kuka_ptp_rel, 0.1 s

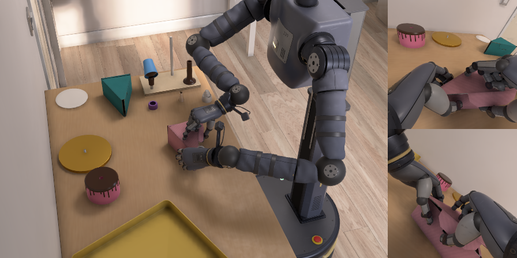R joints 57 9 -101 110 -10 -95 95, 461 83 929, 46 6 -89, 88 12 46, 41, tips 15 7 125, 15 83 125, 6 43 71, -10 40 63, -21 39 57. L joints 11 43 -30 105 74 -38 26, 485 120 899, -11 -75 -65, -99 14 0, 37, tips 15 -18 124, 21 -71 125, 4 -68 125, -12 -62 121, -28 -65 109. Torso joints 764. Base. Camera 840 1375 2167, -21 -72 -66, -96 28 0

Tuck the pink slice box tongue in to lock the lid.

R: PTP_REL {A1 -0.83, A2 -0.73, A3 -1.27, A4 -0.47, A5 -2.78, A6 -1.38, A7 0.92}
R: GRIP(39.3)
R: SET_thumb({thumb_x -0.5, thumb_y -2.0, thumb_z 1.0})
R: SET_index({index_x -0.4, index_y 1.5, index_z 0.0})
R: SET_ring({ring_x 0.0, ring_y -0.1, ring_z -0.9})
L: PTP_REL {A1 -0.02, A2 0.02, A3 0.01, A4 0.00, A5 0.05, A6 0.01, A7 -0.04}
L: GRIP(22.4)
